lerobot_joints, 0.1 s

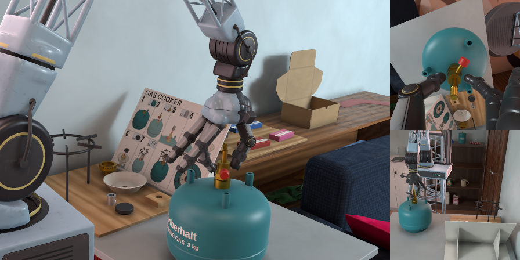R joints -12 23 -4 116 2 41 -161, 624 88 992, 1 0 -100, -98 21 -1, 41, tips 0 -33 176, 30 124 158, 0 31 178, -30 125 157. Torso joints 501. Camera -215 -838 1454, 60 74 -30, 79 -61 7
{"j1.pos": -12.3, "j2.pos": 22.6, "j3.pos": -4.1, "j4.pos": 115.9, "j5.pos": 2.2, "j6.pos": 41.3, "j7.pos": -161.2, "grip.pos": 27, "thumb_x.pos": 0.0, "thumb_y.pos": -33.4, "thumb_z.pos": 176.2, "index_x.pos": 30.3, "index_y.pos": 123.8, "index_z.pos": 157.9, "middle_x.pos": 0.0, "middle_y.pos": 31.1, "middle_z.pos": 178.0, "ring_x.pos": -30.3, "ring_y.pos": 124.5, "ring_z.pos": 157.2, "t1.pos": 501.0}

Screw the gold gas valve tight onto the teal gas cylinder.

{"j1.pos": -12.1, "j2.pos": 22.7, "j3.pos": -3.8, "j4.pos": 116.0, "j5.pos": 2.0, "j6.pos": 41.0, "j7.pos": -162.2, "grip.pos": 27, "thumb_x.pos": 0.0, "thumb_y.pos": -33.5, "thumb_z.pos": 176.2, "index_x.pos": 30.3, "index_y.pos": 124.0, "index_z.pos": 158.0, "middle_x.pos": 0.0, "middle_y.pos": 30.9, "middle_z.pos": 177.9, "ring_x.pos": -30.3, "ring_y.pos": 123.7, "ring_z.pos": 157.6, "t1.pos": 501.0}
